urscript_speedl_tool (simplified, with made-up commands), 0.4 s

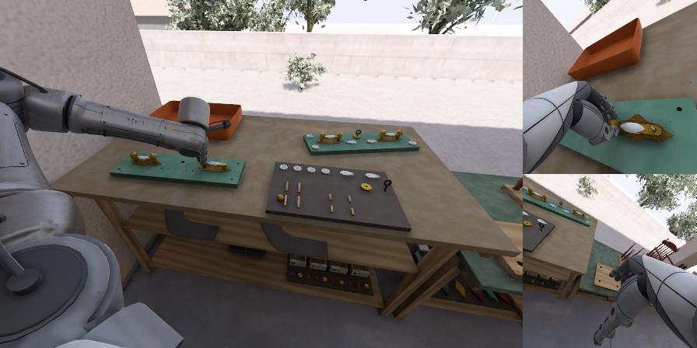R 613 227 83, 0 100 0, 49 0 87, 104, tips 9 -10 133, 25 112 135, 7 113 135, -11 113 131. L -208 420 608, 0 100 0, 47 0 -88, 11, tips 16 -37 134, 26 -64 135, 6 -64 135, -11 -44 65. Base. Head 29 39. Camera 482, 0 63 78, 100 0 0

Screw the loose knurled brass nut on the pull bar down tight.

right: speedl(in_tool([-0.001, 0.000, 0.000, 0.00, 0.00, 0.00]), a=5)
right: rq_move(0)
right: set_thumb([0.000, 0.000, 0.000])
right: set_index([0.000, 0.000, 0.000])
right: set_middle([0.000, 0.000, 0.000])
right: set_ring([0.000, 0.000, 0.000])
left: speedl(in_tool([0.000, -0.001, 0.001, 0.00, -0.01, 0.80]), a=5)
left: rq_move(255)
left: set_thumb([0.000, 0.000, 0.000])
left: set_index([0.000, 0.000, 0.000])
left: set_middle([0.000, 0.000, 0.000])
left: set_ring([0.000, -0.003, -0.007])
set_base([0.000, 0.000, 0.000])
set_head([0.00, 0.00])
